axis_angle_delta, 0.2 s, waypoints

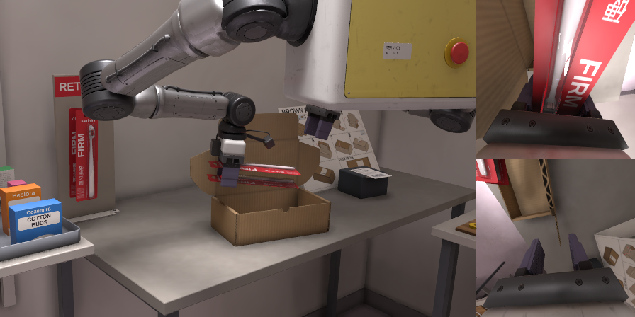R 520 -163 238, 0 24 -97, 99 11 2, 44. L 420 132 153, 6 8 -100, -99 16 -5, 55. Base. Camera -763 542 496, 91 -34 -23, -34 -94 4

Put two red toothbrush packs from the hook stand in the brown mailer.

right position: 0.0 0.0 0.0
left position: 0.7 -4.8 -1.2; rotation: -0.30 0.16 0.94 11.7; gripper: 5.4
